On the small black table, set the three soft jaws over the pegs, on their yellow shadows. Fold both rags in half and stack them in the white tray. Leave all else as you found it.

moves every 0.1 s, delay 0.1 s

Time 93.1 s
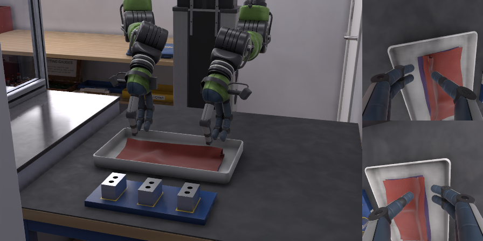C520 R475608537497599489530511595039t500471645i512527646m488527646e467563646 L523608522497599489448489415038t500528646i512473647m488474647e558568627

R517471557 L517471557
R518472562 L518471561
R518472562 L518473561
R515476553 L515476553
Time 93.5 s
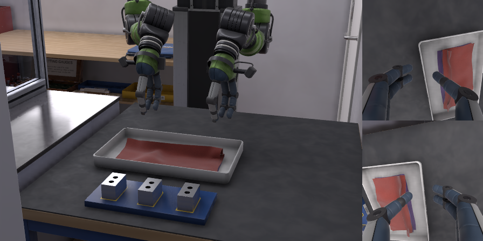C520 R481599555497600491530510595040t500471645i512528646m488528646e466568660 L528599540497600490447491415040t500529645i512472647m488473647e562571642

R511482540 L512483540
R507489525 L507489525
hold
L501498505
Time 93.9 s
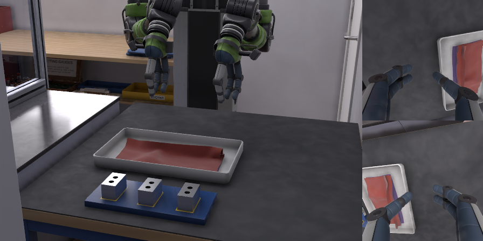C520 R484593568497600491530510595040t500471645i512528646m488528646e466569666 L532593553498600491447491415040t500529645i512472647m488473647e565571650

hold
hold
R500499502
hold
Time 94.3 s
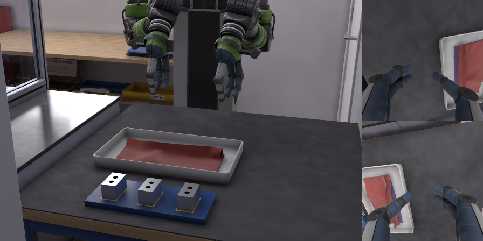C520 R484593568497600491530509595040t500471645i512528646m488528646e466569666 L532593553498600491447491415040t500529645i512472647m488473647e565571650

hold
hold
hold
hold
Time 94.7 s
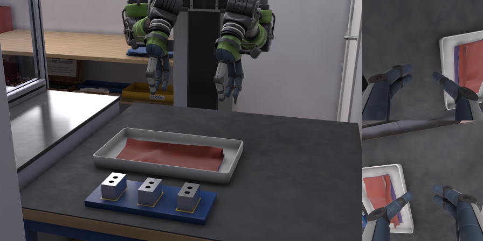C520 R485593568497600491530509595040t500471645i512528646m488528646e466569667 L532593554498600491447491415040t500529645i512472647m488473647e565571650

hold
hold
hold
hold
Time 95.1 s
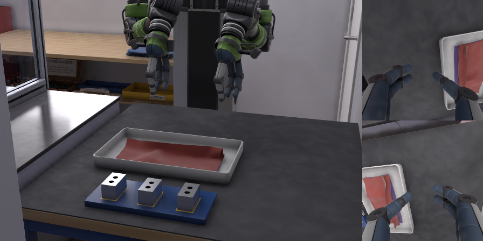C520 R485593568497600491530509595040t500471645i512528646m488528646e466569666 L532593554498600491447491415040t500529645i512472647m488473647e565571650

hold
hold
hold
hold
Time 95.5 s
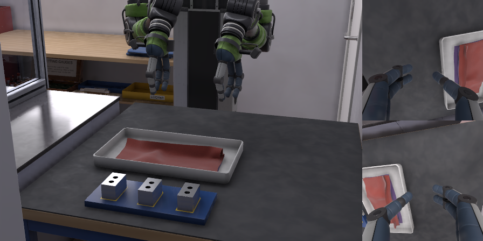C520 R485593568497600491530509595040t500471645i512528646m488528646e466569666 L532593554498600491447491415040t500529645i512472647m488473647e565571650

done
